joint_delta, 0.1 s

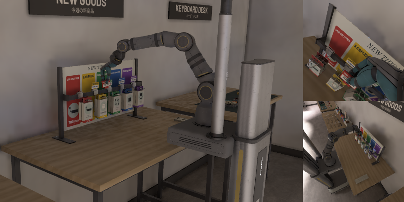R joints -3 26 16 77 -13 44 25, 591 155 291, -7 15 -99, 100 0 -7, 0, tips 12 32 105, 18 45 106, 3 44 106. Torso joints 575. Base. Camera -687 1516 622, 57 -79 -22, -81 -59 3

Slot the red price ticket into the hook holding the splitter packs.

R407592483349451508572499t500505499i500497499m501497498 B500500500
